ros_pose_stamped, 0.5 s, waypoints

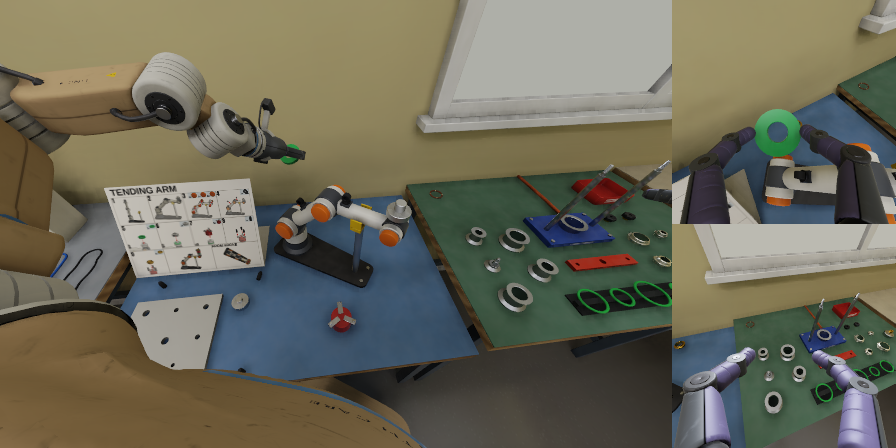R 529 -341 448, 85 15 -51, 17 -99 0, 66, tips 0 -42 146, 0 41 147. L 524 355 364, 81 4 -59, 4 -100 -1, 51, tips 0 26 146, 0 -41 146. Base. Head 24 47. Camera 90 33 663, 62 28 -73, 41 -91 0
right_pose: {position: {x: 0.5294, y: -0.3406, z: 0.4475}, orientation: {x: -0.866, y: -0.075, z: -0.492, w: 0.043}}
right_gripper: {position: 0.0662}
right_thumb: {thumb_x: 0.0000, thumb_y: -0.0417, thumb_z: 0.1461}
right_index: {index_x: 0.0000, index_y: 0.0411, index_z: 0.1468}
left_pose: {position: {x: 0.5242, y: 0.3553, z: 0.3638}, orientation: {x: -0.890, y: -0.018, z: -0.455, w: 0.013}}
left_gripper: {position: 0.0510}
left_thumb: {thumb_x: 0.0000, thumb_y: 0.0263, thumb_z: 0.1459}
left_index: {index_x: 0.0000, index_y: -0.0413, index_z: 0.1463}
base: {forward: 0.0000, left: 0.0000, turn_left: 0.000}
head: {pan: 0.420, tilt: 0.819}

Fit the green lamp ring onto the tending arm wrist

right_pose: {position: {x: 0.5296, y: -0.3413, z: 0.4472}, orientation: {x: -0.866, y: -0.074, z: -0.492, w: 0.044}}
right_gripper: {position: 0.0664}
right_thumb: {thumb_x: 0.0000, thumb_y: -0.0423, thumb_z: 0.1461}
right_index: {index_x: 0.0000, index_y: 0.0413, index_z: 0.1468}
left_pose: {position: {x: 0.5175, y: 0.1685, z: 0.3846}, orientation: {x: -0.913, y: 0.225, z: -0.333, w: -0.065}}
left_gripper: {position: 0.0361}
left_thumb: {thumb_x: 0.0000, thumb_y: 0.0197, thumb_z: 0.1442}
left_index: {index_x: 0.0000, index_y: -0.0308, index_z: 0.1455}
